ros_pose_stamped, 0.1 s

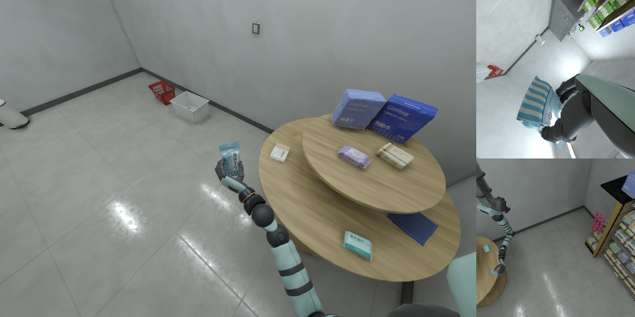R 229 -463 387, 0 -99 13, 100 0 0, 56, tips 15 11 125, 24 81 126, 5 82 126, -13 75 122, -34 75 110. Base. Head -90 52. Camera 200 -76 917, 0 -62 -79, -100 0 0
pose: {position: {x: 0.2290, y: -0.4631, z: 0.3870}, orientation: {x: 0.468, y: 0.466, z: -0.531, w: 0.531}}
gripper: {position: 0.0559}
thumb: {thumb_x: 0.0151, thumb_y: 0.0106, thumb_z: 0.1247}
index: {index_x: 0.0236, index_y: 0.0812, index_z: 0.1256}
middle: {middle_x: 0.0050, middle_y: 0.0819, middle_z: 0.1258}
ring: {ring_x: -0.0133, ring_y: 0.0750, ring_z: 0.1221}
little: {little_x: -0.0338, little_y: 0.0746, little_z: 0.1096}
base: {forward: 0.0000, left: 0.0000, turn_left: 0.000}
head: {pan: -1.570, tilt: 0.907}

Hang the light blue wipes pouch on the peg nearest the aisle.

pose: {position: {x: 0.2298, y: -0.4616, z: 0.3865}, orientation: {x: 0.469, y: 0.466, z: -0.531, w: 0.531}}
gripper: {position: 0.0406}
thumb: {thumb_x: 0.0151, thumb_y: 0.0158, thumb_z: 0.1245}
index: {index_x: 0.0235, index_y: 0.0783, index_z: 0.1253}
middle: {middle_x: 0.0050, middle_y: 0.0791, middle_z: 0.1250}
ring: {ring_x: -0.0128, ring_y: 0.0745, ring_z: 0.1220}
little: {little_x: -0.0338, little_y: 0.0753, little_z: 0.1096}
base: {forward: 0.0101, left: 0.0196, turn_left: 0.022}
head: {pan: -1.568, tilt: 0.907}
